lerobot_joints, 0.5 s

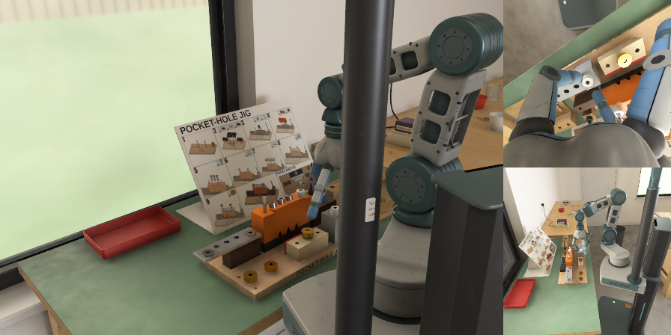R joints 46 -70 -19 140 0 59 -14, 370 -33 109, 0 0 -100, 79 61 0, 35, tips 0 -27 157, 124 0 138, 0 27 158, -124 0 138. Torso joints 584. Base. Camera -545 454 609, 89 -27 -37, -31 -95 -4
{"j1.pos": 45.8, "j2.pos": -70.1, "j3.pos": -18.7, "j4.pos": 139.7, "j5.pos": 0.4, "j6.pos": 59.1, "j7.pos": -13.9, "grip.pos": 22, "thumb_x.pos": 0.0, "thumb_y.pos": -26.7, "thumb_z.pos": 157.4, "index_x.pos": 123.8, "index_y.pos": 0.0, "index_z.pos": 138.0, "middle_x.pos": 0.0, "middle_y.pos": 26.8, "middle_z.pos": 157.7, "ring_x.pos": -123.8, "ring_y.pos": 0.0, "ring_z.pos": 138.2, "t1.pos": 583.7, "forward.pos": 0.0, "left.pos": 0.0, "turn_left.pos": 0.0}

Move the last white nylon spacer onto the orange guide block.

{"j1.pos": 49.2, "j2.pos": -74.1, "j3.pos": -14.4, "j4.pos": 140.4, "j5.pos": 0.2, "j6.pos": 53.9, "j7.pos": -13.1, "grip.pos": 22, "thumb_x.pos": 0.0, "thumb_y.pos": -27.0, "thumb_z.pos": 157.4, "index_x.pos": 123.6, "index_y.pos": 0.0, "index_z.pos": 138.2, "middle_x.pos": 0.0, "middle_y.pos": 26.7, "middle_z.pos": 157.6, "ring_x.pos": -123.0, "ring_y.pos": 0.0, "ring_z.pos": 138.9, "t1.pos": 583.6, "forward.pos": 0.0, "left.pos": 0.0, "turn_left.pos": 0.0}
